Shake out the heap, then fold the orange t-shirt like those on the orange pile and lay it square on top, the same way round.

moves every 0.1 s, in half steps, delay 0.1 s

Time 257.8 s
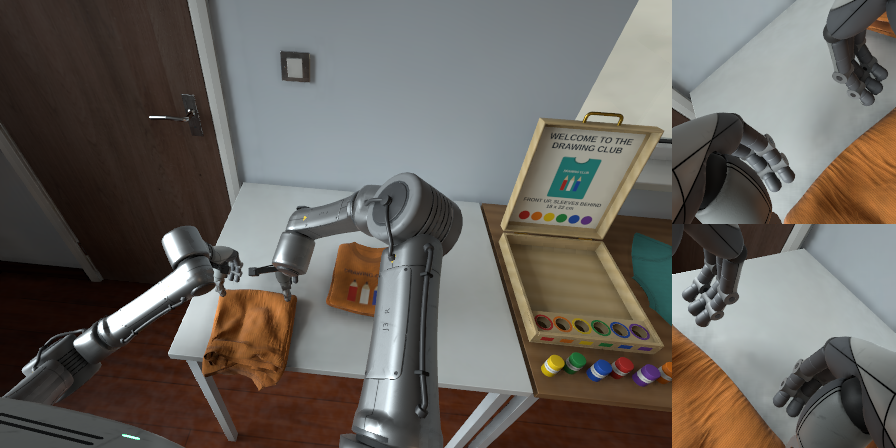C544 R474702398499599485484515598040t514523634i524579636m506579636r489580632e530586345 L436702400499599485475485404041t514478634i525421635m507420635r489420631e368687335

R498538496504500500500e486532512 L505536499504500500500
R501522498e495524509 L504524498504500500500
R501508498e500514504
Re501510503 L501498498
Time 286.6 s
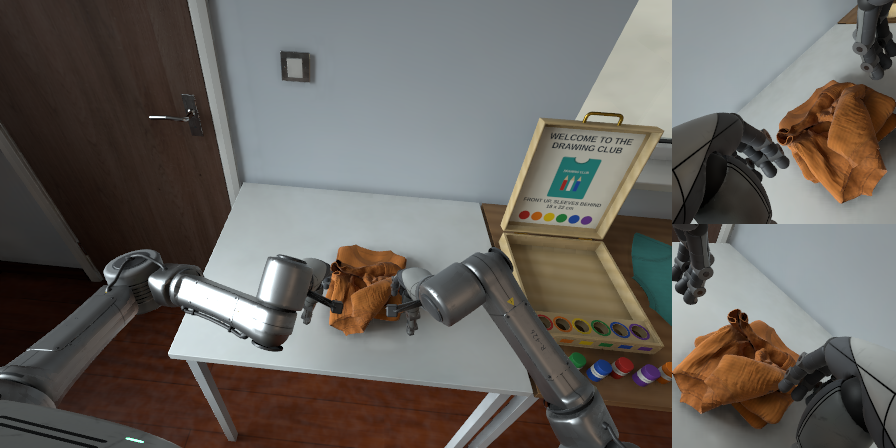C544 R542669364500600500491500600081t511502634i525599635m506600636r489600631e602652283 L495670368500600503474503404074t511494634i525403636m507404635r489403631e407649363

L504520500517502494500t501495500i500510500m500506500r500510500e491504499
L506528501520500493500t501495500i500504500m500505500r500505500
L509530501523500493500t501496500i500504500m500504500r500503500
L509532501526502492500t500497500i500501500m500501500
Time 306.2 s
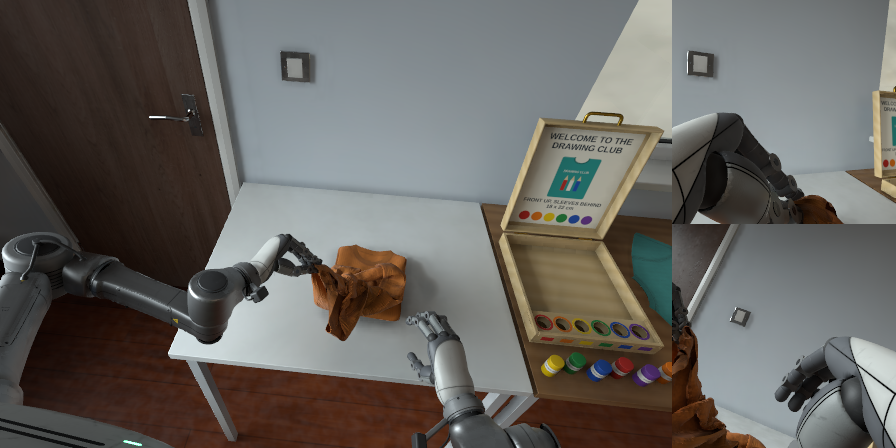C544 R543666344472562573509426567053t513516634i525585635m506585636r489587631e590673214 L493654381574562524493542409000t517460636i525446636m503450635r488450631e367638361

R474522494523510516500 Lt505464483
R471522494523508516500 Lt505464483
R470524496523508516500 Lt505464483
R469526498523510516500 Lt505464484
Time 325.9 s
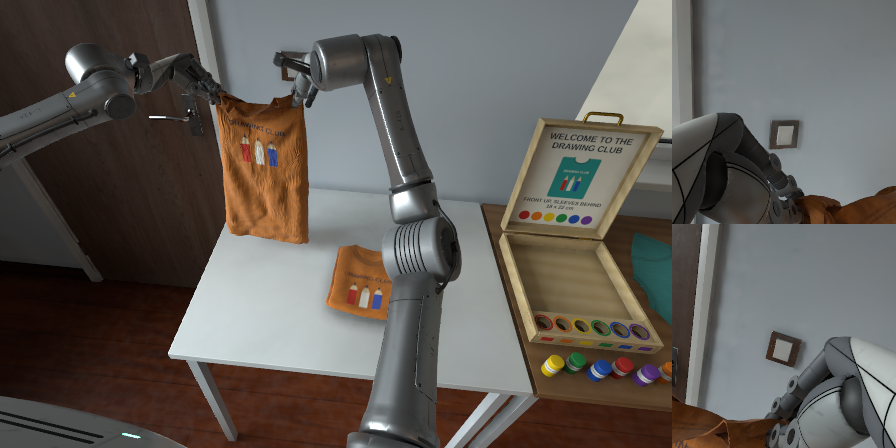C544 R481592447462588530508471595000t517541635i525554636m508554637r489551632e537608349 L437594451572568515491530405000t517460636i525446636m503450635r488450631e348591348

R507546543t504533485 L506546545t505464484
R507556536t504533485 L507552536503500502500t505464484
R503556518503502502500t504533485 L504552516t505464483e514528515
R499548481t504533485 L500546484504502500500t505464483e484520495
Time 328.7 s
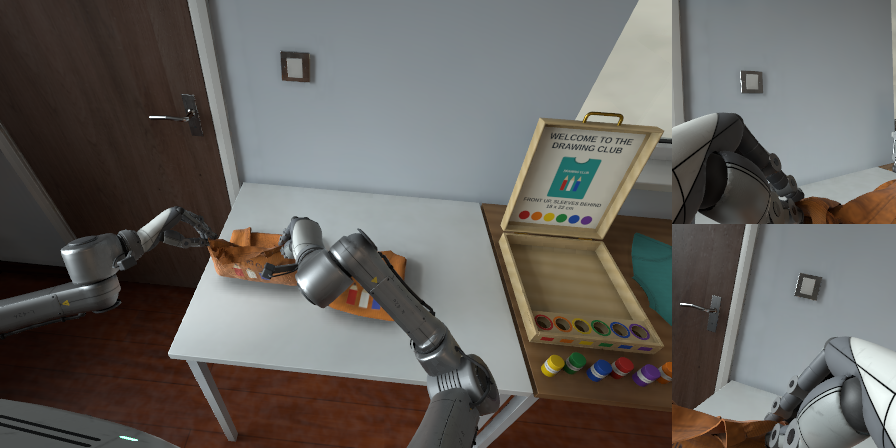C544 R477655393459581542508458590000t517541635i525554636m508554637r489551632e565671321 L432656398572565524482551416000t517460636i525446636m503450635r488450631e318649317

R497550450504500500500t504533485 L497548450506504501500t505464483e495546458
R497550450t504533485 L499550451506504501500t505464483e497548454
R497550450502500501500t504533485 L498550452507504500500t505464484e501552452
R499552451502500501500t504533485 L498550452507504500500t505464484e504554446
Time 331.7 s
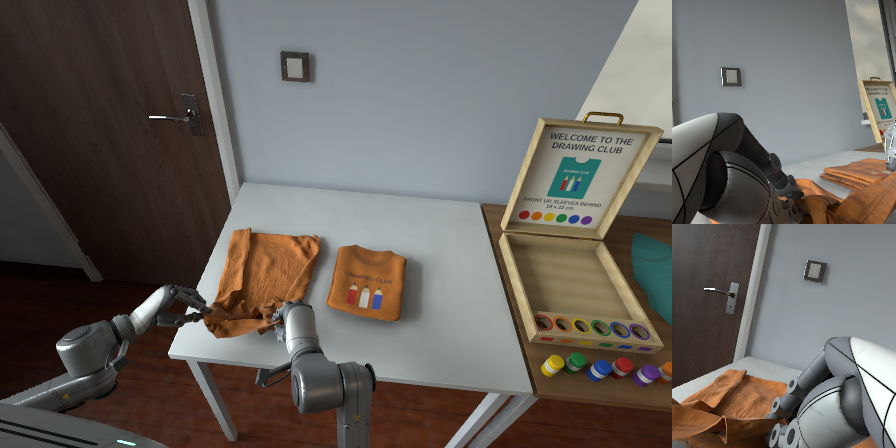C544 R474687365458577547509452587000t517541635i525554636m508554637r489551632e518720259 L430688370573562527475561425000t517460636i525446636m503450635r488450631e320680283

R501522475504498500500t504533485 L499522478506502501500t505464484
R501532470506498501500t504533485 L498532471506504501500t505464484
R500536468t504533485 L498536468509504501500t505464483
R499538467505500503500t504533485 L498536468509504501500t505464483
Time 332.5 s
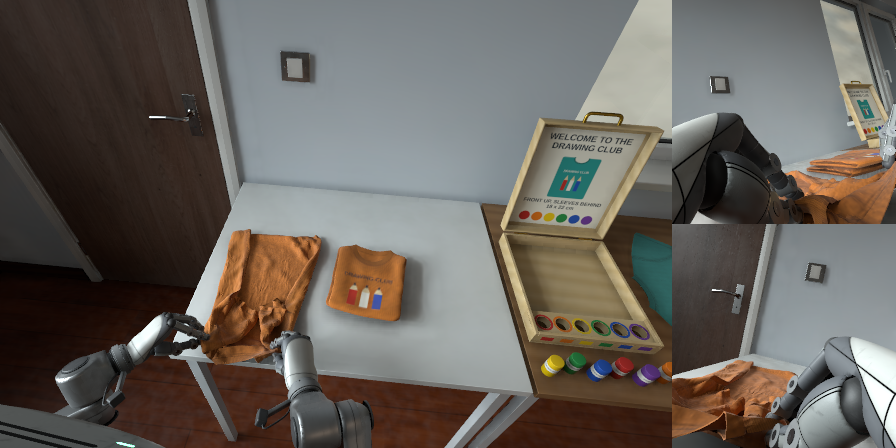C544 R473701354456574551508447584000t517541635i525554636m508554637r489551632e526719237 L428701359574561529472568432000t517459636i525446636m503450635r488450631e327690264

R500528477t504533485 L500528477t505464483
R500520484t504533485e497496473 L500520484t505464483
Rt504533485e493498484 L501510491t505464483
Rt504533485 Lt505464483
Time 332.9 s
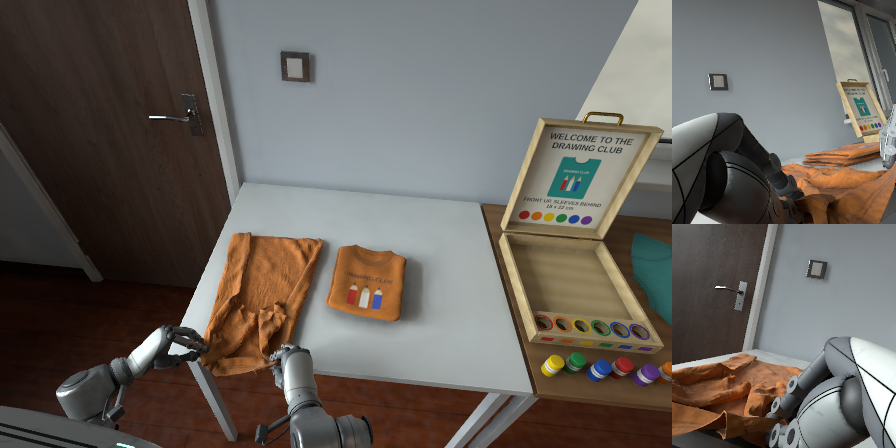C544 R473706350456574551508447584000t517541635i525554636m508554637r489551632e527718231 L428706356574561529472568432000t517459636i525446636m503450635r488450631e329692259

R501498498t504533485 Lt505464483
Rt504533485 Lt505464483
Rt504533485 Lt505464483
Rt504533485 Lt505464483
Rt504533485 Lt505464483
Rt504533485 Lt505464483
Rt504532486i496482492m497489494r500501500 Lt504465484i495519491m502507496r500498500
Rt501518492i498494497m498499497r499509501 Lt502480491i498507497m502498499r500492501
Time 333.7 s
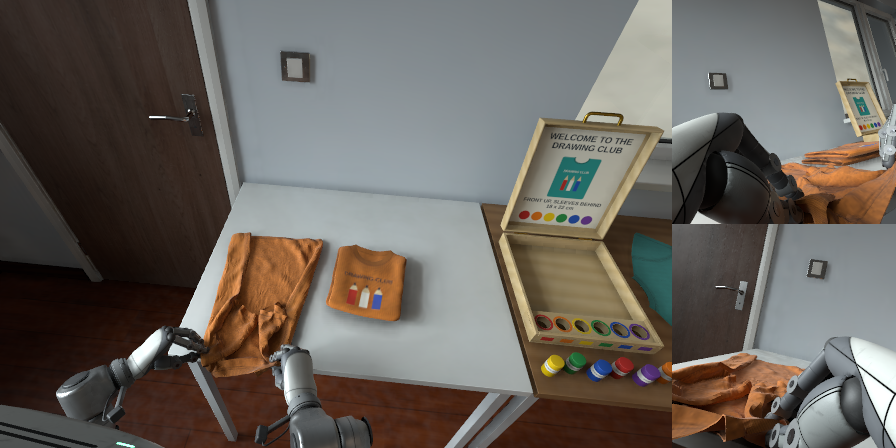C544 R473706350456574551508447585000t517541635i524554636m507554637r489552632e526717231 L428706356574561529471568432000t517459636i525446636m504449635r488449631e329692259

Rt498493499i501516502m499513500r500523501 Lt498505498i501485502m502481501r499479503
Rt496478500i501526500m501529501r500527501 Lt496522499i501475500m501472502r500472501
Rt496474500i500524499m500523500r501518500 Lt496527500i499476499m501477500
Rt497482500i500516498m500513498r500509499 Lt497520500m501486499r501490498
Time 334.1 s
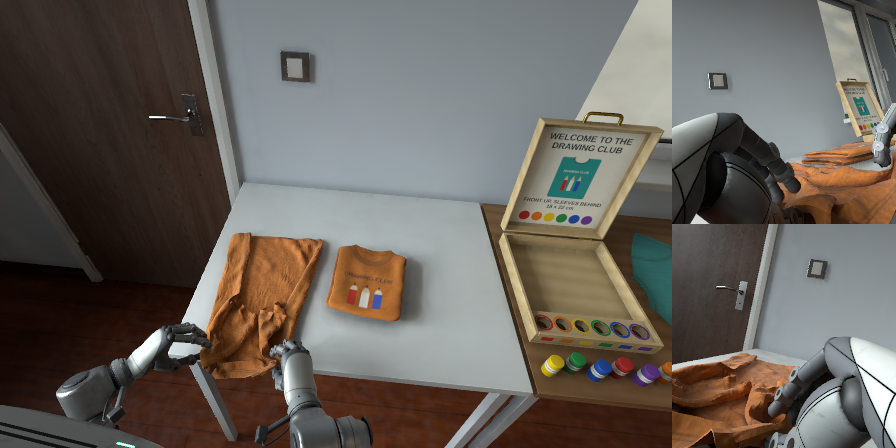C544 R473706350456574551508447585028t515529634i525572637m507573637r489575633e526717231 L428706356574561529471568432026t515470634i526428637m506427636r488426633e329692259

Rt499494499m500506498r500506499 Lt499507500i499493499m500493499r500494499
hold
Rt500501500 Lt500499500m500498500
Lr500499500
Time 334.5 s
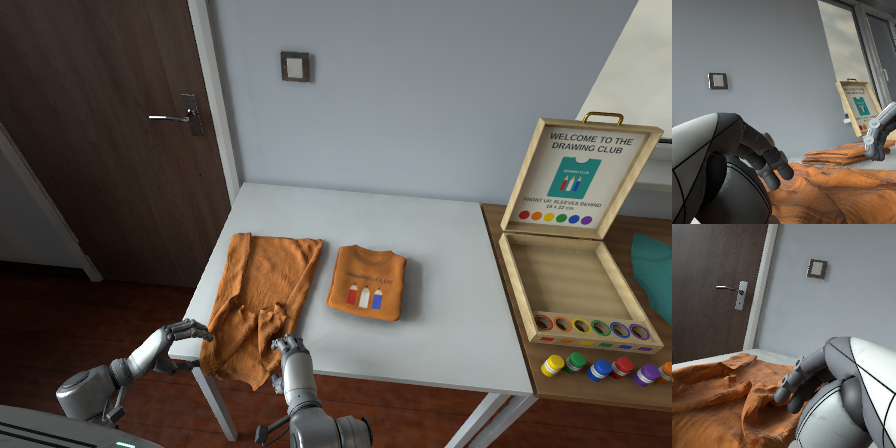C544 R473706350456574551508447585049t513519634i525583635m506584635r489584632e526717231 L428706356574561529471568432048t513482634i525417635m506417635r488417632e329692259

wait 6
R502498497 L499496497
R507494492501502498500 L493492496
R515490490 L483488493499500502500
R529488487 L468488491
R541488485 L456488493
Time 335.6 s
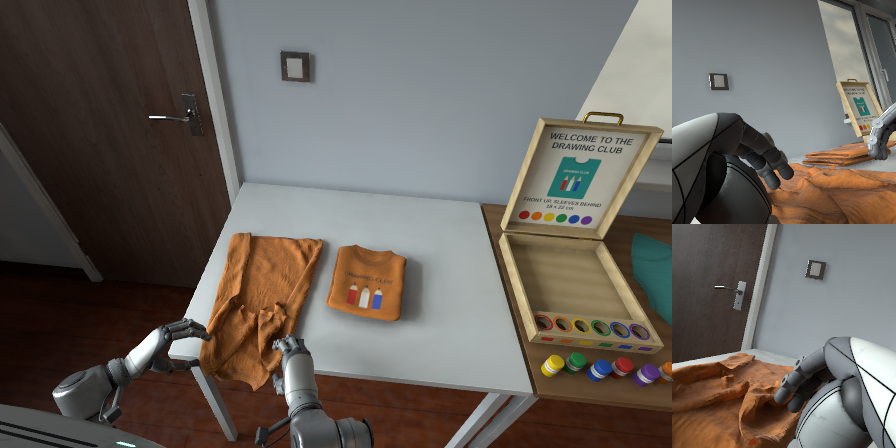C544 R475705349457574551509447584049t513519634i525583635m506584635r489584632e528717229 L426705355574561529471567432048t513482634i525417635m506417635r488417632e326689258

R551488484498500499500 L450486494499498502500
R551484488497502498500 L453482498495496504500
R539476500493504496500 L466476503492492509500
R525468512490504494500 L480470507487490513500
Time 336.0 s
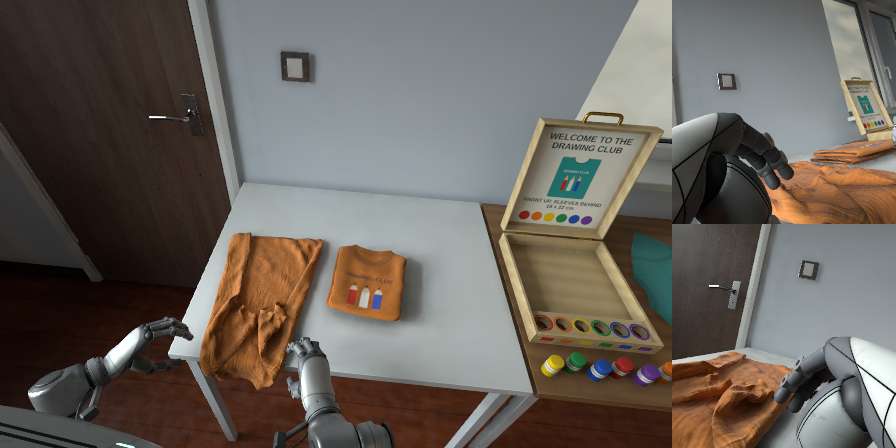C544 R484702347457575550509448585049t513519634i525583635m506584635r489584632e536715228 L417702355572563529471566430048t513482634i525417635m506417635r488417632e321683255

R519460523488504493500 L488462512486488515500
R518458529486504492500 L494460515486488515500
R513456533486504492500e508508613 L497458517488488516500
R511456537487504490500e528496626 L499458518488488516500e461414579
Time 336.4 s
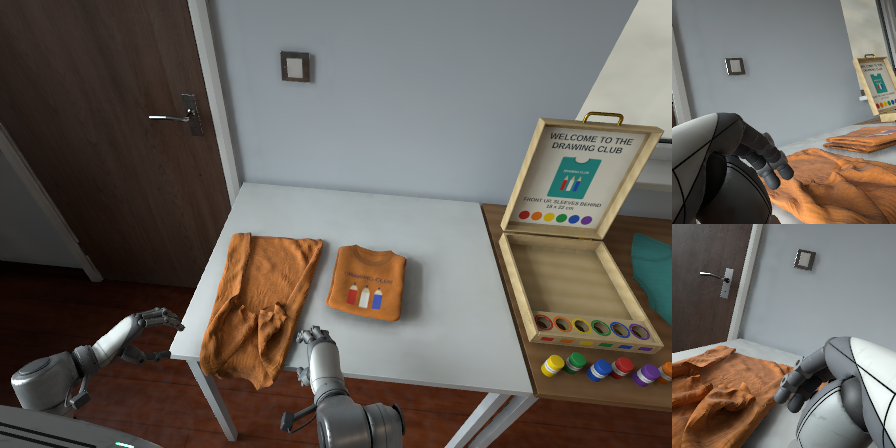C544 R489694351463582544509456589049t513519634i525583635m506584635r489584632e536718247 L413695358562573528471554421048t513482634i525417635m506417635r488417632e310666267

R508458537487502490500e542482629 L503460518487490518500e468410586
R507462536487500490500e546470627 L506462522487492518500e479412587
R503466534487496487500e552460625 L507466523487494518500e489416589
R501470533488494486500e550452620 L509470524489496519500e496414590
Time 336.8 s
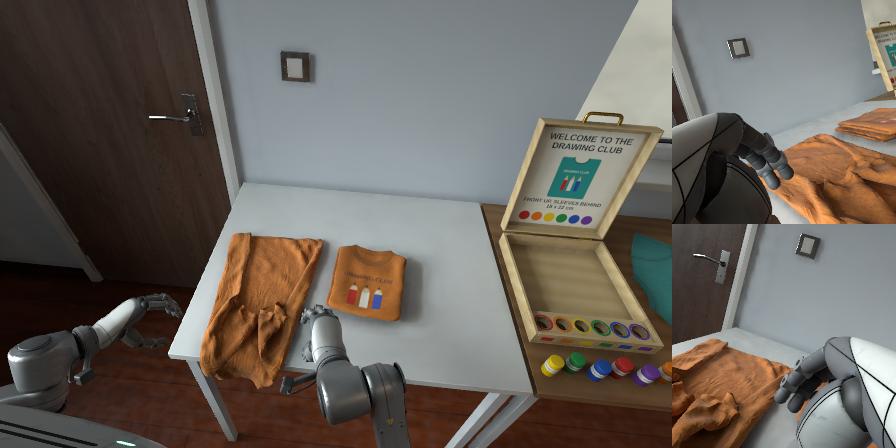C544 R490687359469588536507464593049t513519634i525583635m506584635r489584632e546713273 L413688362551583524470543415048t513482634i525417635m506417635r488417632e305648285

R501474531488494488500e542452599 L510476522492498518500e501406589
R501480526492496490500e532458577 L509478519493500517500e509398584
R501482522493496491500e527460565 L508480518494500515500e514392578
R500482521492496490500e524458563 L508480521493498512500e520398572
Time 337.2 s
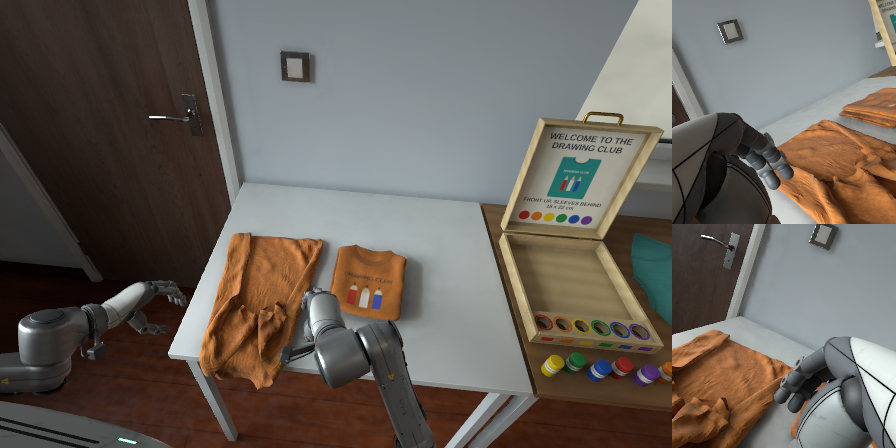C544 R490683365476593529501471596049t513519634i525583635m506584635r489584632e553704290 L414684367540590519467534412048t513482634i525417635m506417635r488417632e307628302

R499482525491496492500e524454563 L508478526493498512500e526410566
R498482527491494492500e522452562 L510478527492498514500e530424559
R498480531490494489500e522446566 L513478533493498517500e533442559
R497476537488494488500e519432574 L520474542492498518500e537456563
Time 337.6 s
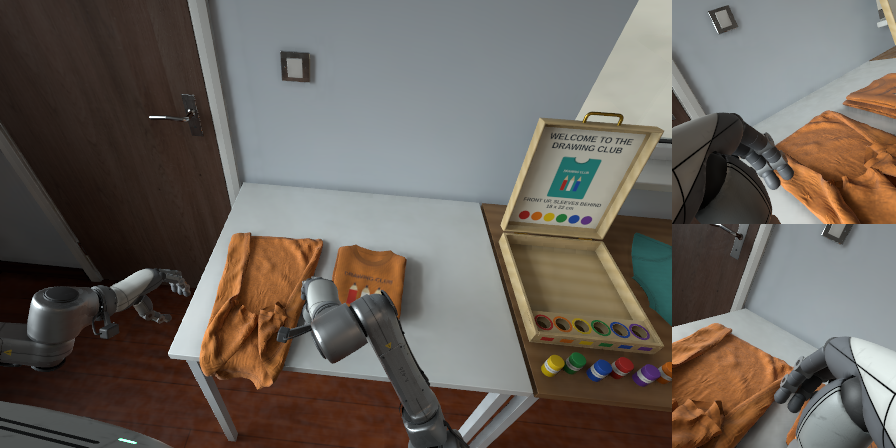C544 R490680370480595523497476597049t513519634i525583635m506584635r489584632e557696300 L415681372533593516466527410048t513482634i525417635m506417635r488417632e311615311

R494476545487492487500e520422577 L524474549490498522500
R490478548487492487500e514420575 L526474555489498523500
R489478549488492486500e508418570 L528474556490498522500
R488478548488492486500e502420564 L529474557490496522500
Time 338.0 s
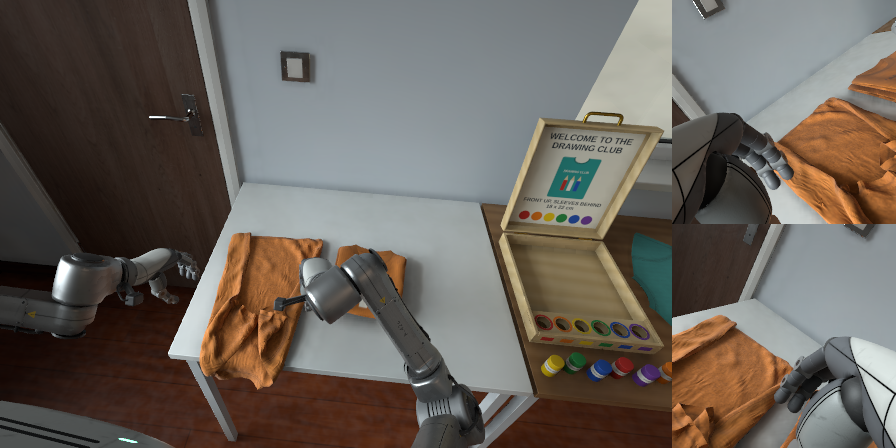C544 R489675380489599511489488599049t513519634i525583635m506584635r489584632e561677319 L419676383517598508464514408048t513482634i525417635m506417635r488417632e322605328

R487480546488494488500e499422557 L530476555491496520500
R487486541490494489500e498430547 L528482551492498518500
R491488534493496491500e497440537 L524486542494498515500
R492490525494496494500e496456526 L518488529497498510500
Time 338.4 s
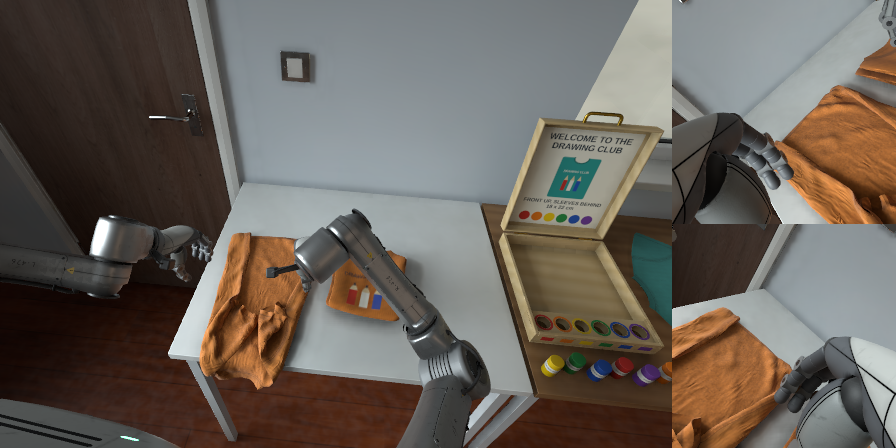C544 R487673388497600503484497599049t513519634i525583635m506584635r489584632e561665328 L424673393505600502465503406048t513482634i525417635m506417635r488417632e331600337

R495494513e498474515 L511490516499500506500
R498496503e497492505 L506494506501500503500
Re500500500
hold
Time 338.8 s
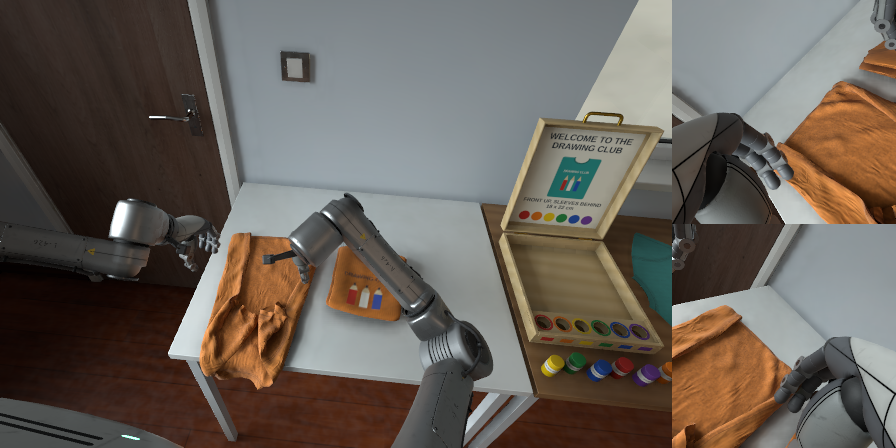C544 R486671392500600500483500598049t513519634i525583635m506584635r489584632e560658331 L426671398500600499466499406048t513482634i525417635m506417635r488417632e336597342

R501498498
B503500500
B512500500
B525500500
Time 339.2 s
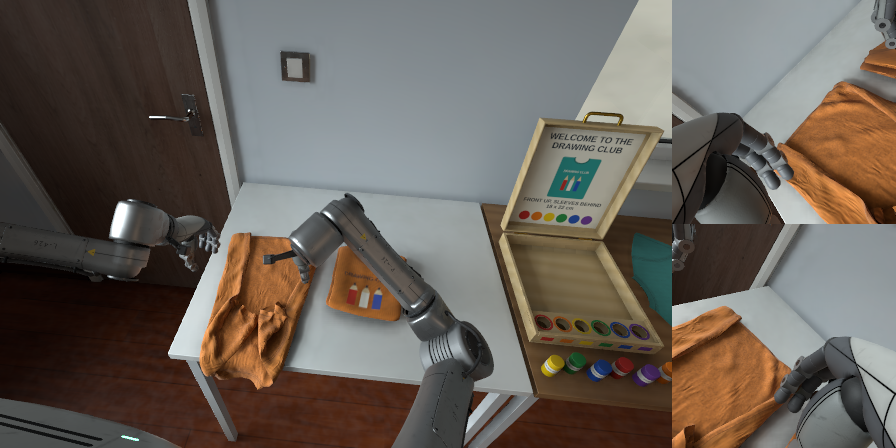C544 R486671392500600500483500598049t513519634i525583635m506584635r489584632e561658332 L426671398500600500466500406048t513482634i525417635m506417635r488417632e336597342

B537500499
L501504505 B543500499
B543500499
B537500500
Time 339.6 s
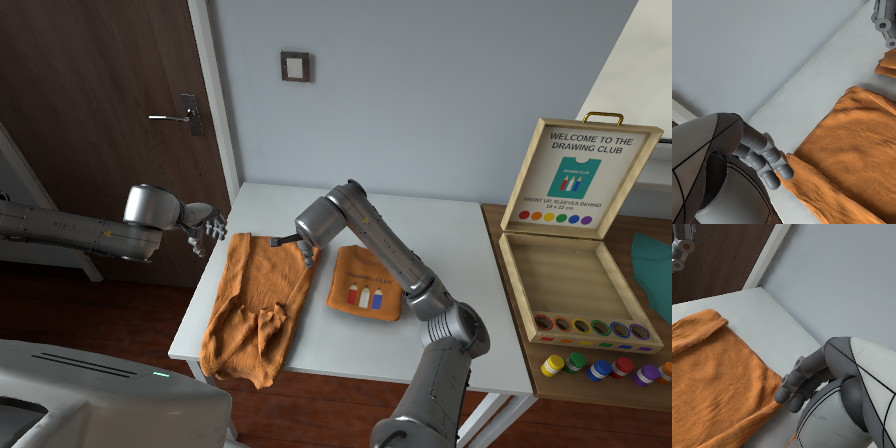C544 R488672409500600500483500599049t513519634i525583635m506584635r489584632e563658349 L428672414500600499465499406048t513482634i525417635m506417635r488417632e339598360

B527500500
B513500500
hold
hold
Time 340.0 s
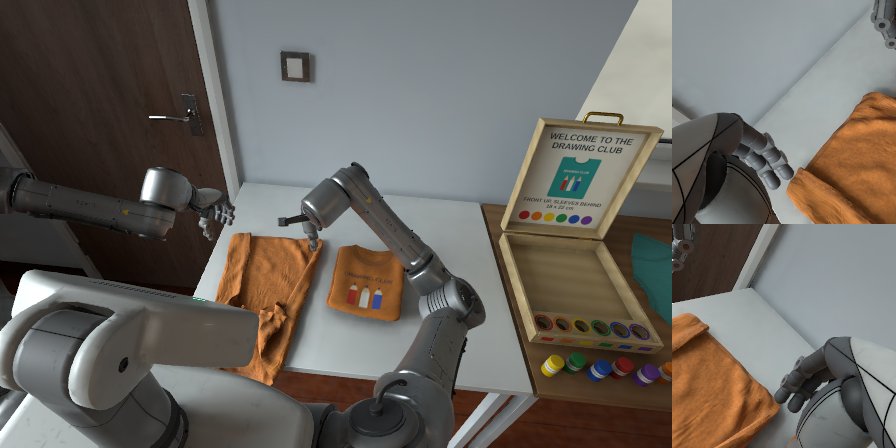C544 R489672418500600500483500599049t513519634i525583635m506584635r489584632e564658356 L430672423500600500465499406048t513482634i525417635m506417635r488417632e340597366

hold
hold
hold
hold
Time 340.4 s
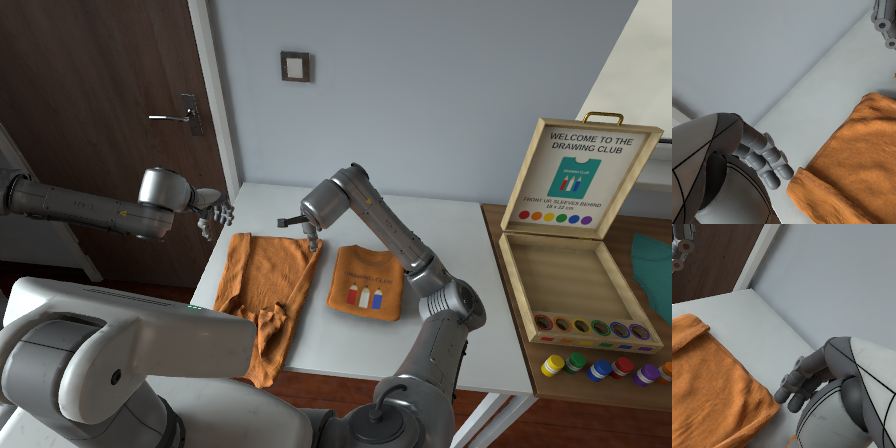C544 R489671417500600500483500599049t513519634i525583635m506584635r489584632e564658356 L430671422500600500465500406048t513482634i525417635m506417635r488417632e340597366

hold
Rt500501500r500498500e504494500 L501496498500504500500t500499500i500501500m500501500r500501500
R503498495t501505500i500496500m500496500r500495500 L501498505500508500500t501496500i500505500m500504500r500505500
R504500493e514484499 L503500511500514500500t501495500m500505500
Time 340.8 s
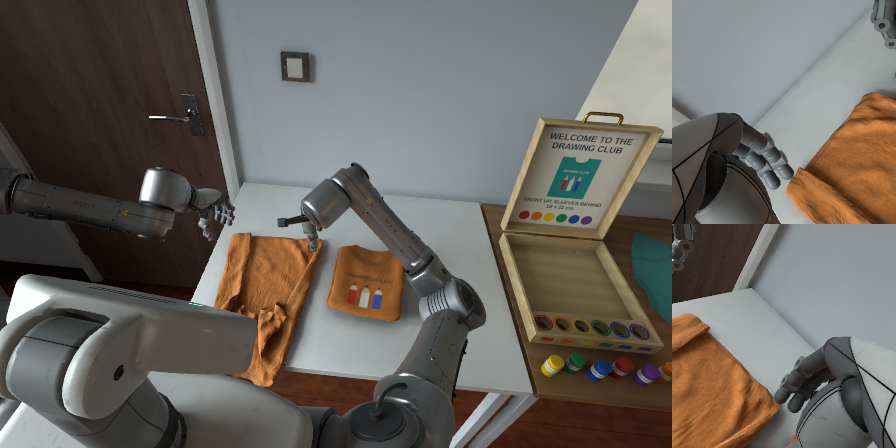C544 R489671417500600500483500599048t513519634i525583635m506584635r489583632e564658356 L430671423500600500464500407048t513482634i525417635m506417635r488417632e340597366

R503500490500498500500i500496500m500496500e515484497 L505502515500520500500i500505500m500505500r500505500
R504500489t500502500i500499500m500500501e514488496 L506502517500524500500t501496500i500505500m500505500r500505500
R505500487500498500500t500508499i500496500m500498500e508500495 L505504519501526498500t501496500m500504500
R505500487500498500500t500501500i500499500m500498500 L505506519503526499500i500503500
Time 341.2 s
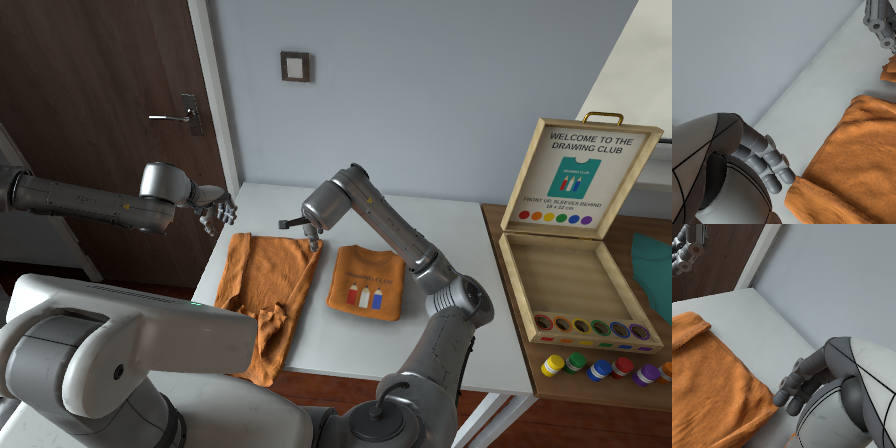C544 R490672415500600500482500598040t514524634i525579635m506580636r489579632e568655355 L430672427500600499450499413035t514476634i525424635m506424635r488424632e340597367

R507500488t500504499i500498500m500497499 L505508519502526501500m500501500
R507500488500498500500t499496501i500501501m500499500 L507510520500528500500t500493499i500505499m500502500
R505500487 L508510521501528498500t500499500i500501500m500500501
R505500487500498500500 L507512520501528498500t500497500i500502500m500501500
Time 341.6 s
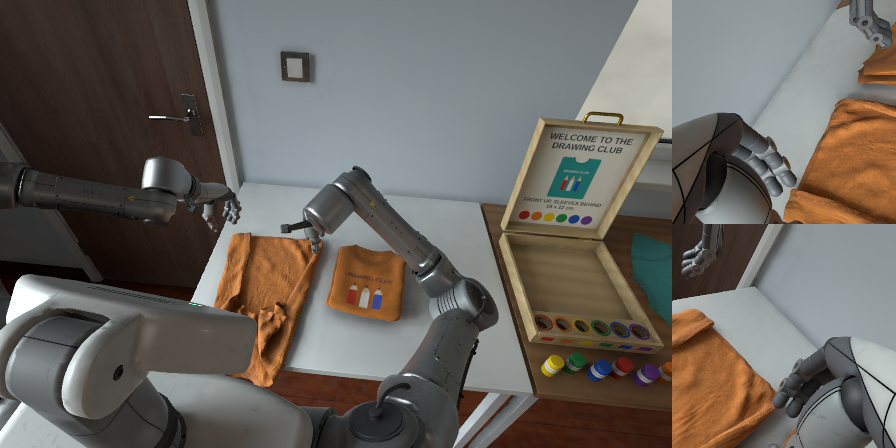C544 R491672413500600500481500598034t515527633i525577635m506577635r489579632e569655354 L431674430500600500436500423029t515472634i525427635m506426635r488425632e342597368

R504500489500498500500t500499500 L507514520500526500500t500502501i500498501m500499500
R504498489500496500500 L508516518500526500500i500498500
R505500487 L508516518502528501500
R505500487 L508518518502528501500t500501500
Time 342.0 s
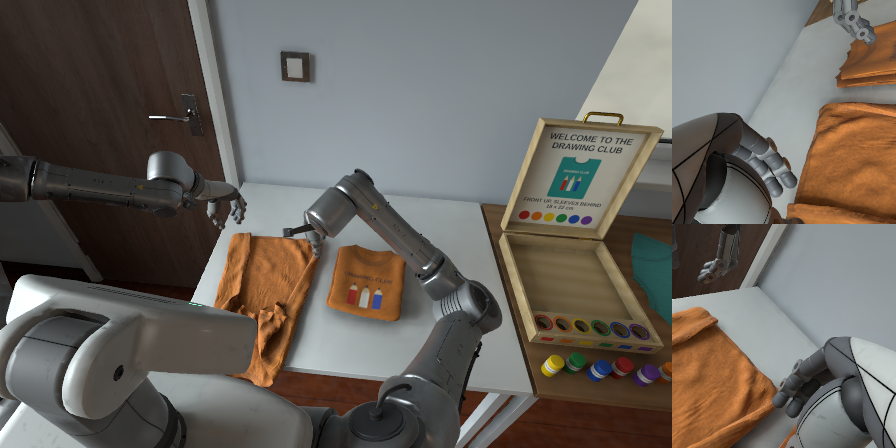C544 R492672411500600500479500598038t514524634i525578636m506578635r489579632e570656353 L433677435500600500422500437029t515472634i525427636m506426635r488425632e345596371

R505500487499498502500 L507518520500528500500
R507500488 L508518518500528500500e531514525
R507500488500498500500 L508520518502528501500
R505500487 L510520518501528503500
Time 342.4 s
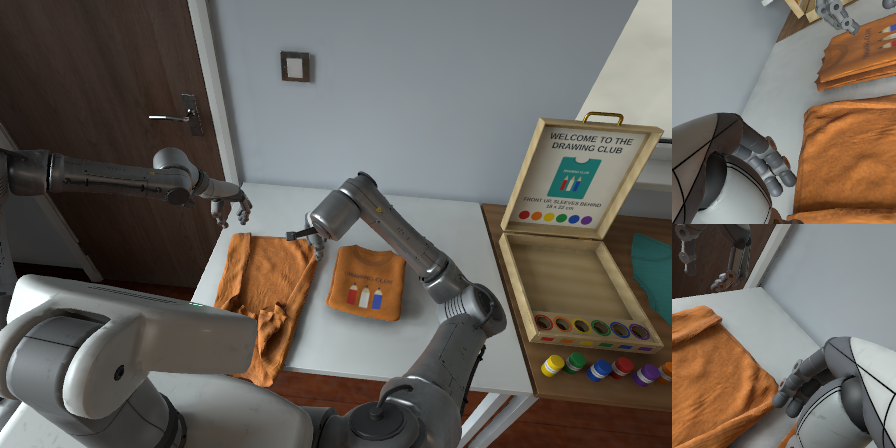C544 R493673409500600500478500597038t514524634i525578636m506578635r489579632e573656351 L434682440500600500410500456030t515473634i525426635m506426635r488425632e352598376

R504500486500498500500 L508526518501528503500
R504500489500498500500 L509530519501528503500
R504500489500498500500 L510534518501526503500
R505500487500498500500 L510538518499526502500
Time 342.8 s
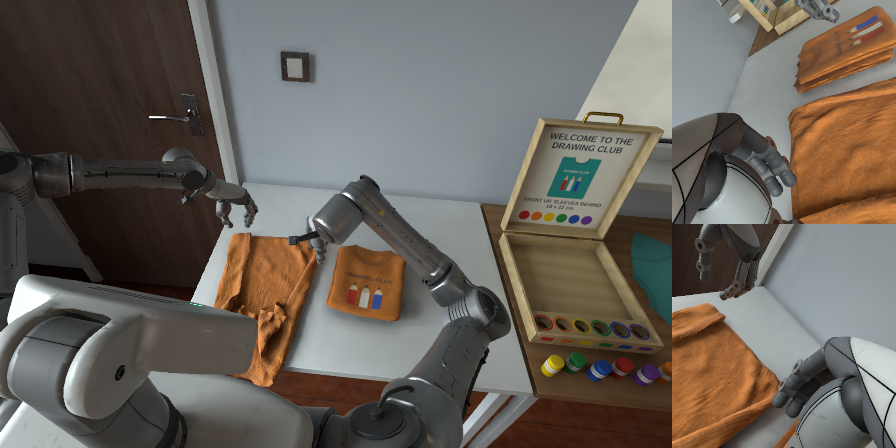C544 R494673407500600500476500597038t514524634i525578636m506578635r489579632e574657350 L436687444499600500404499473030t515473634i525426635m506426635r488425632e355606379

R505500487500498500500 L510540518499528502500
R504500489 L510538515501526503500
R503500490500498500500 L509534512501522503500
R503500490 L507526509502516501500e532530517
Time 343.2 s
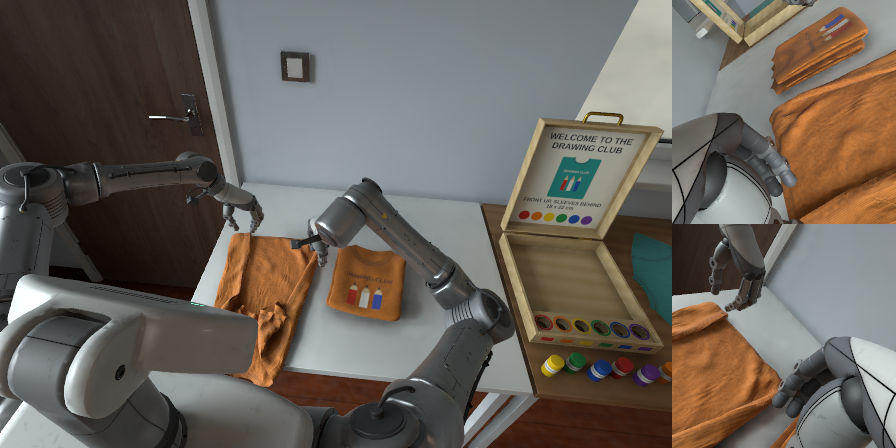C544 R495674405500600500475500597038t514524634i525578636m506578635r489579632e576657349 L438696448497600500400497493030t515473634i525426635m506426635r488425632e364619385

L504518505500510500500e528518512
L502506501500506500500e517510507
Le511510504
hold
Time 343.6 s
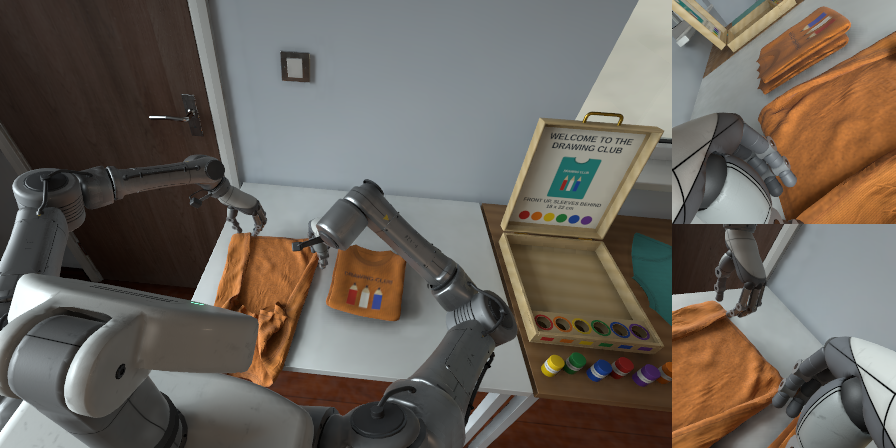C544 R495674404500600500475500597038t514524634i525578636m506578635r489579632e576657348 L439700450497600500400497501030t515473634i525426635m506426635r488425632e366621386

hold
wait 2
L498498499
hold
hold
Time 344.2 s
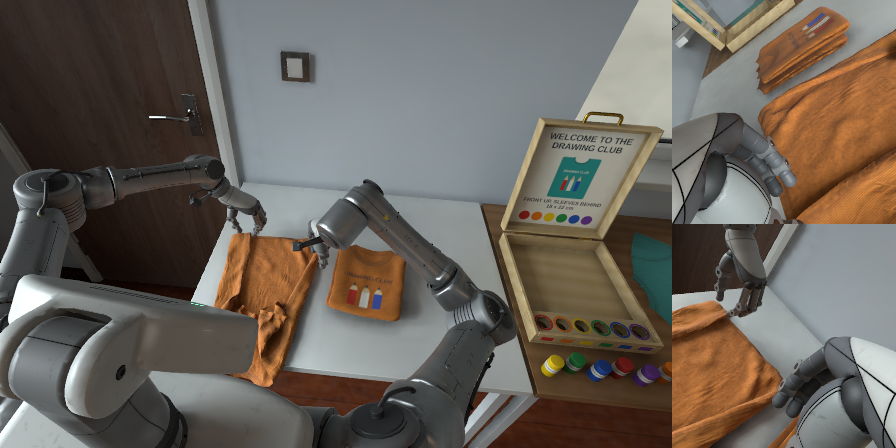C544 R495674404500600500475500597038t514524634i525578636m506578635r489579632e576657348 L439700450497600500400497501030t515473634i525426635m506426635r488425632e366621386

hold
L502510497
L500522496501498503500
L501528494
L503526495
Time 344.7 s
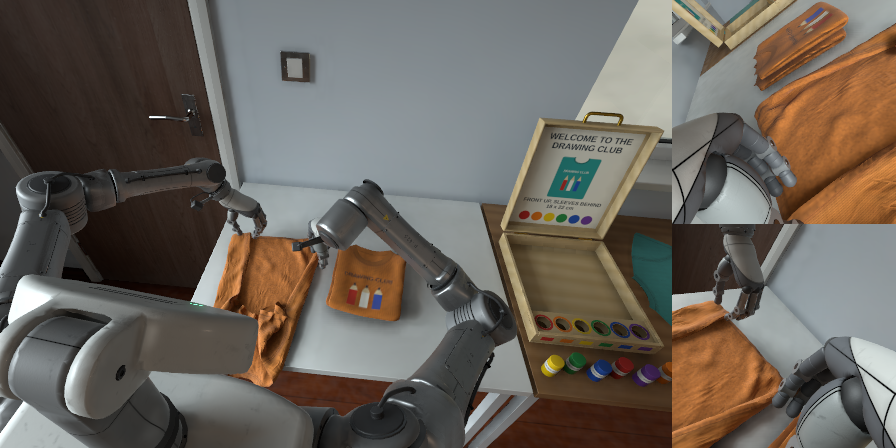C544 R495674404500600500475500597038t514524634i525578636m506578635r489579632e576657348 L439703450496600500400496500030t515473634i525426635m506426635r488425632e367622386

L502528492
L501526494
L500516496
hold
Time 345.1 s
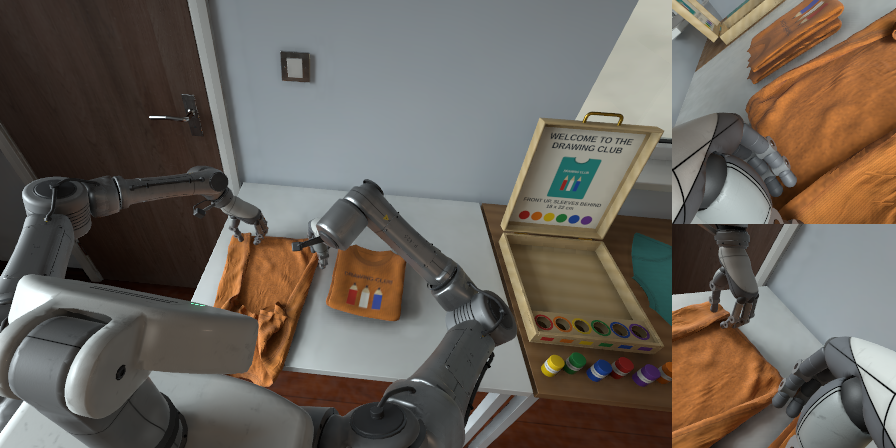C544 R495674404500600500475500597038t514524634i525578636m506578635r489579632e576657348 L439709449496600500400496500030t515473634i525426635m506426635r488425632e367626386

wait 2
Lt500498500i500501500m500501500r500502500
L497498498t501494500i500504500m500505500r500505500
L494498499r500506500
L492498498t501495500i500505500m500505500r500506500
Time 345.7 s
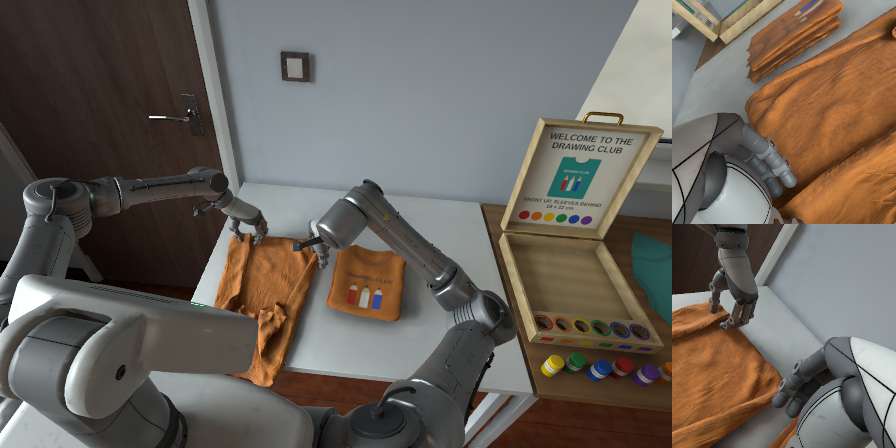C544 R495674404500600500475500597038t514524634i525578636m506578635r489579632e576657348 L439709449496600500400496500024t515469634i525428635m506429635r488429632e367626386

L493498496t501496500i500505500m500505500r500506500
L495498497t501496500i500505500m500505500r500506500
L495498497t501496500i500505500m500505500r500506500
L495498497t501496500i500505500m500505500r500506500
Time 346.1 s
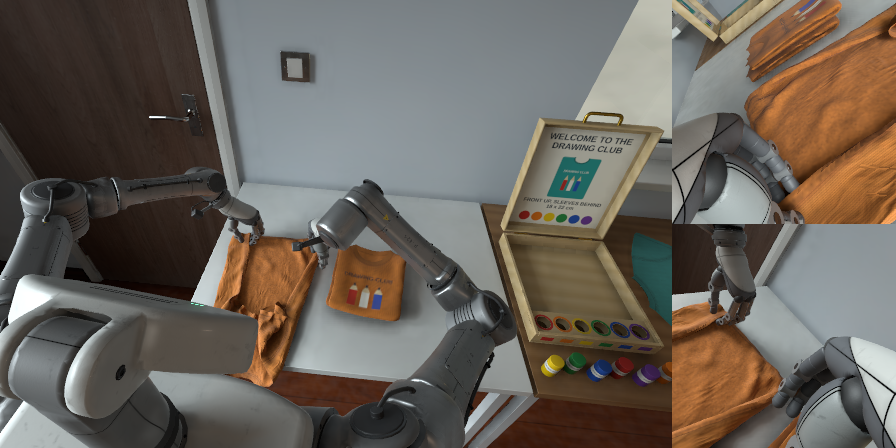C544 R495674404500600500475500597038t514524634i525578636m506578635r489579632e576657348 L438709449496600500400496500013t516464634i525434635m506435635r488436632e366626386

L495498497t501496500i500505500m500505500r500506500
L495498497t501496500i500505500m500505500r500506500
L497498498t501496500i500505500m500505500r500506500
Lt501496500i500506500m500505500r500506500
